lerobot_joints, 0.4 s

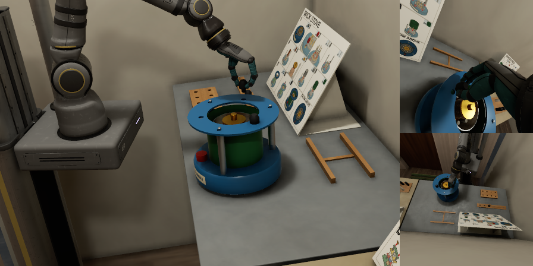R joints -20 6 -10 115 -35 31 56, 503 41 226, 0 0 -100, 94 -34 0, 17, tips 13 23 104, 20 53 105, 6 53 105. Torso joints 566. Base. Camera 616 -1187 734, -17 87 -46, 98 14 -10
{"j1.pos": -20.5, "j2.pos": 6.2, "j3.pos": -10.1, "j4.pos": 114.8, "j5.pos": -34.5, "j6.pos": 31.0, "j7.pos": 56.5, "grip.pos": 21, "thumb_x.pos": 13.0, "thumb_y.pos": 23.2, "thumb_z.pos": 104.3, "index_x.pos": 19.7, "index_y.pos": 53.1, "index_z.pos": 104.9, "middle_x.pos": 5.8, "middle_y.pos": 52.8, "middle_z.pos": 105.2, "t1.pos": 566.3, "forward.pos": 0.0, "left.pos": 0.0, "turn_left.pos": 0.0}

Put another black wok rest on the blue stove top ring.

{"j1.pos": -20.6, "j2.pos": 7.0, "j3.pos": -10.4, "j4.pos": 116.2, "j5.pos": -36.3, "j6.pos": 29.1, "j7.pos": 58.6, "grip.pos": 3, "thumb_x.pos": 13.3, "thumb_y.pos": 36.3, "thumb_z.pos": 100.4, "index_x.pos": 18.8, "index_y.pos": 47.9, "index_z.pos": 103.6, "middle_x.pos": 4.8, "middle_y.pos": 42.8, "middle_z.pos": 101.2, "t1.pos": 566.3, "forward.pos": -0.2, "left.pos": 0.1, "turn_left.pos": 0.0}
